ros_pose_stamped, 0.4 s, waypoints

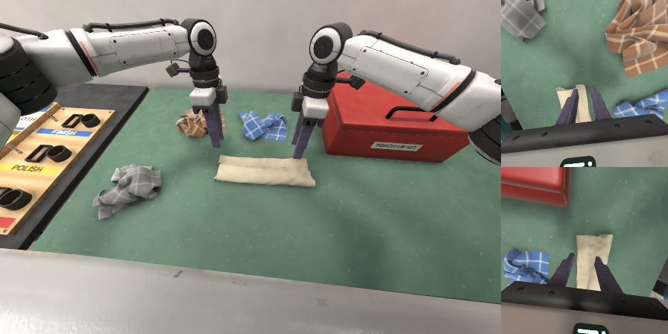R 505 -94 878, -12 4 -99, -99 2 12, 51. L 519 148 873, -17 -5 -98, 98 -1 -17, 30. Base. Head 6 54. Camera 142 7 1269, 58 6 -81, 10 -99 0
right_pose: {position: {x: 0.5046, y: -0.0945, z: 0.8782}, orientation: {x: 0.697, y: -0.714, z: -0.056, w: 0.030}}
right_gripper: {position: 0.0514}
left_pose: {position: {x: 0.5190, y: 0.1481, z: 0.8729}, orientation: {x: -0.707, y: -0.701, z: 0.079, w: 0.043}}
left_gripper: {position: 0.0297}
base: {forward: 0.0000, left: 0.0000, turn_left: 0.000}
head: {pan: 0.101, tilt: 0.949}

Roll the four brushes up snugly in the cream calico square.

right_pose: {position: {x: 0.4764, y: -0.0544, z: 0.8791}, orientation: {x: 0.702, y: -0.712, z: -0.030, w: 0.018}}
right_gripper: {position: 0.0589}
left_pose: {position: {x: 0.5192, y: 0.1477, z: 0.8726}, orientation: {x: -0.707, y: -0.701, z: 0.079, w: 0.043}}
left_gripper: {position: 0.0302}
base: {forward: 0.0000, left: -0.0001, turn_left: 0.000}
